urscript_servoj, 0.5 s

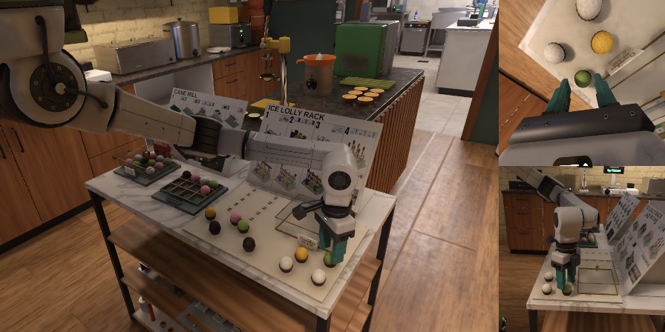R joints -22 57 86 74 -57 -85 -34, 804 -200 876, 0 0 -100, 33 94 0, 46. Torso joints 548. Base. Camera 279 -555 1450, 55 69 -47, 77 -64 -4
servoj([-0.3756, 0.9979, 1.5004, 1.2968, -1.0000, -1.4843, -0.5897])
rq_move(131)
set_torso([0.548])
set_base([0.000, 0.000, 0.0000])

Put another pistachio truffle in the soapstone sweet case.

servoj([-0.3699, 0.9728, 1.5055, 1.2584, -0.9805, -1.4529, -0.5687])
rq_move(139)
set_base([0.000, 0.000, 0.0002])
